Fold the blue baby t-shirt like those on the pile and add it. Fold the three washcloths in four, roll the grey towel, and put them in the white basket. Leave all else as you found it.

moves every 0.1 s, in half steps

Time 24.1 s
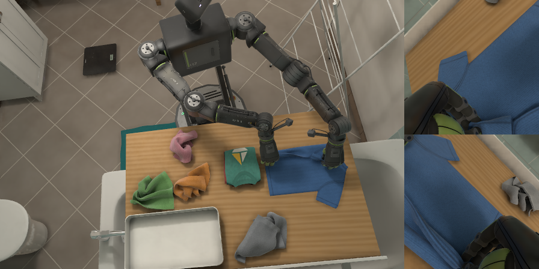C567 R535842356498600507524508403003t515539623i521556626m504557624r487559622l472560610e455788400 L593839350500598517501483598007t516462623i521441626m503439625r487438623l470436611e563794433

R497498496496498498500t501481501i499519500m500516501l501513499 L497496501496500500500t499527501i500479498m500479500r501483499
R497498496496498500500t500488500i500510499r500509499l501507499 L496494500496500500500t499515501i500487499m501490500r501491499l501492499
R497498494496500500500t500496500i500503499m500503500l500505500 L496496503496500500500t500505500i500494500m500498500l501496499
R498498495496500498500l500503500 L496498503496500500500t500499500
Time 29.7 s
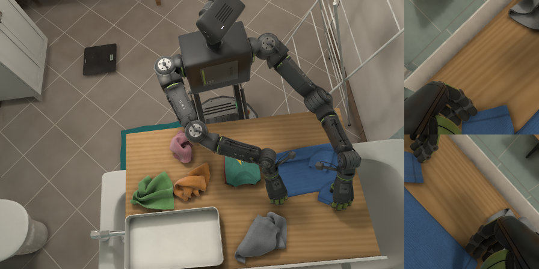C567 R539842316500600500538500407030t515524624i521570625m504569626r487570621l473572609e457790368 L596840309500600500506500600040t515481624i521426625m504425625r487425622l472423609e584805406

R498508504 L498508504
R498510504 L498508504
R497510501 L496508503
hold
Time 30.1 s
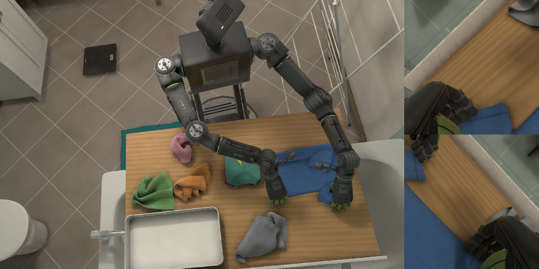C567 R539844316500600500538500408030t515524624i521570625m504569626r487570621l473572609e458791368 L596842309500600500506500600040t515481624i521426625m504426625r487425622l472423609e584806406

hold
L499504502
hold
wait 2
R495502504t500505500i500495500m500494500r500496500l500495500 L499502506t500495500i500504500m500504500r500505500l500506500
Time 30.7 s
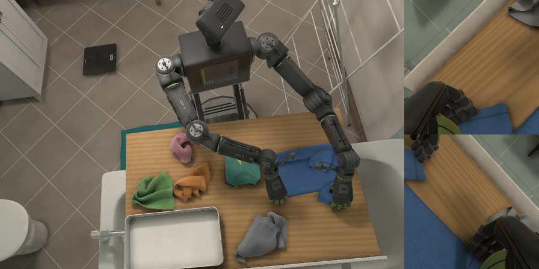C567 R539844316500600500538500408030t515524624i521570625m504569626r487570621l473572609e458791368 L596842309500600500506500600040t515481624i521426625m504426625r487426622l472424609e584806406

R494502506 L498502508
R494500506i500495500m500494500r500495500l500495500 L499502511i500505500m500504500r500505500l500506500
R494500506t500505500i500495500m500494500r500496500l500495500 L499502511t500496500i500504500m500504500r500506500l500505500
R494502506i500495500m500494500r500496500l500495500 L500502509t500497500i500504500m500504500l500505500
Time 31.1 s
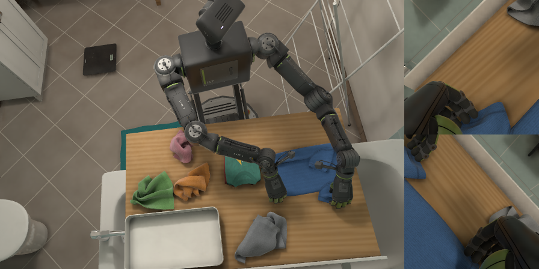C567 R539844317500600500538500408017t515530624i521563625m504561626r487564621l472565609e457791368 L596842310500600500506500600029t515475624i521431625m504431625r487433622l472432609e585807407

R494500506t500504500i500495500m500494500r500495500l500495500 L500502509t500497500i500505500m500504500r500506500l501505500
Rt500505500i500495500m500494500r500495500l500495500 L499502511t500496500i500505500m500504500r500506500l501505500
R495500504t500504500i500495500m500494500r500495500l500495500 L499502511i500505500m500504500r500506500l500505500
R494500506t500505500i500495500m500494500r500495500l500495500 L499502511t500496500i500505500m500504500r500506500l500504500
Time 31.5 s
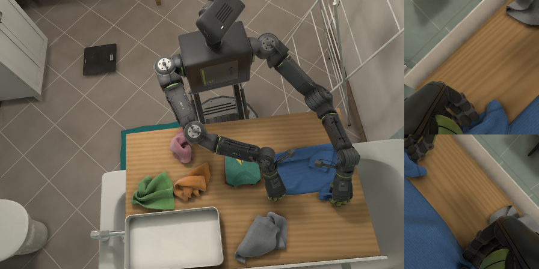C567 R538844318500600500538500408007t515534624i521557626m504554626r487559621l472559609e456791367 L596842312500600500506500600020t515471624i521436625m504436625r487439622l473437609e586808408

R493500505t500505500i500494500m500494499r500495500l500494500 L499502511t500496500i500505500m500504500r500506500l500504500
Rt500505500i500494500m500494499r500495500l500494500 L499502511i500505500m500504500r500506500l500505500
Rt500506500i500494499m500495499r500495500l500494500 L498502508t500496500i500505500m500504500r500506500
R496502503t500507499i500493498r500495500l501495500 L499502506t500496500i500505500m500504500r500506500l500505500
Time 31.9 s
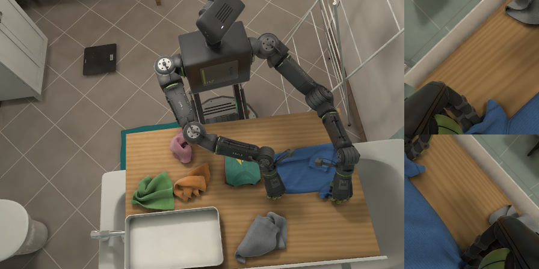C567 R538844319500600500538500408000t515537626i521552626m504550627r487552622l472551610e455791367 L596842313500600500506500600009t515466624i521442626m504441625r487448622l472443609e587808410

R496502503t500509497i500493498r500494500 Lt500496500i500505500m500504500r500506499l500505500
Rt502524490i498485494m501491495 Lt500496500i500506500m500504500l500505500
Rt504537481i497478490m502487493 Lt500496500i500506499m500504500l500505500
Rt506542477i498476488m502486492 Lt500495500i500507499m500505500r500501500
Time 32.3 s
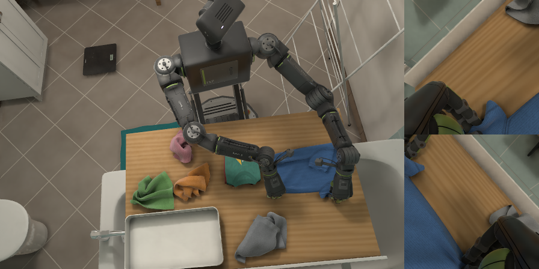C567 R538844319500600500538500408000t514537625i520551626m502549626r487547622l473549609e455791367 L596842313499600500506500600002t515463625i521447626m504446625r487452621l472450609e587808410

Lt500494500i500506498m500505500
Lt500493499m500505500
Lt500497499i500503499m500505500
Lt501487496i499506498m500503498
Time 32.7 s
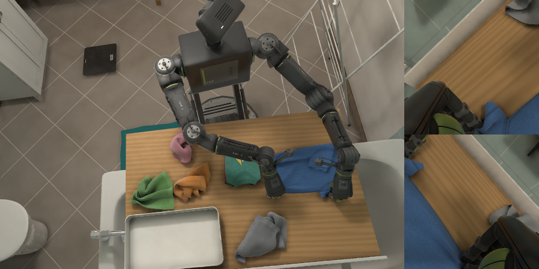C567 R538844319500600500538500408000t514538625i521551626m502549626r487546622l473549609e455791367 L596842313500600500506500600000t514464626i521450626m504450626r487453621l472451609e587808410

Lt503472489i498514494m501506496
Lt505459480i497521490m501509494
Lt506456476i496523488m501510494
Li495522489
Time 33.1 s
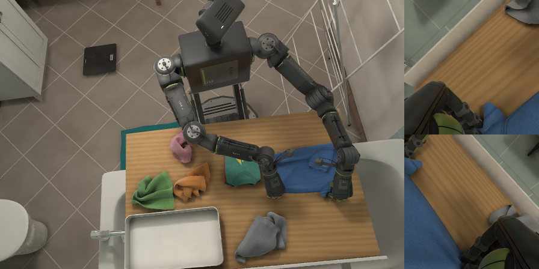C567 R538844319500600500538500408000t514538625i521551626m502549626r487546622l473549609e455791367 L596842313500600500506500600000t514461625i523449626m505449625r487453621l472451609e587808410

hold
hold
R496496503 L497494505498500499500i496524488
R496490503498502499500 L495482509496498498500
R496486503496504498500 L497474510496496500500
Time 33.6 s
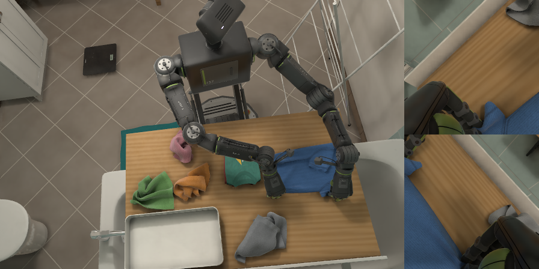C567 R538843319500600499537499407000t514538625i521551626m502549626r487546622l473549609e455791367 L596840314500600498505502600000t514461625i522449626m505449625r487453621l472451609e588809411

R495482504495504497500e495488497 L497468510496494500500
R494482506495502497500 L496468512496494500500
R496484507496502498500 L495468513496496500500
R496484507495504497500 L493470517495496502500
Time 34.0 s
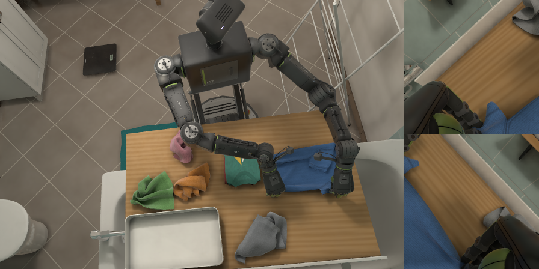C567 R538840319501600496535496407000t514538625i521551626m502549626r487546622l473549609e453789366 L596835316500600495502505600000t514461625i522449626m505449625r487453621l472451609e590809414

R498484508493504496500 L496470520493492501500
R497486510492504498500 L496472525491492500500
R496488512492504498500 L492470527491492500500
R493488512492504498500 L492470527491492500500
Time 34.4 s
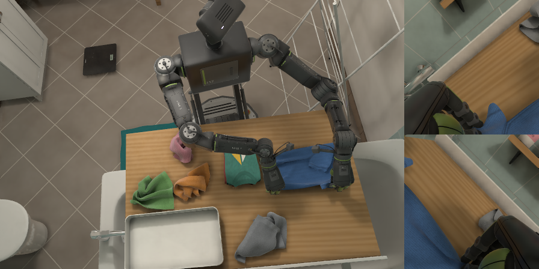C567 R538838321503599490532489406000t514538625i521551626m502549626r487546622l473549609e451788365 L595829321500599489496511599000t514461625i522449626m505449625r487453621l472451609e594810421

R494488511492504498500 L494472528491492500500e519498528
R496490507495502497500 L494480520496494500500e514496521
L495490509
hold
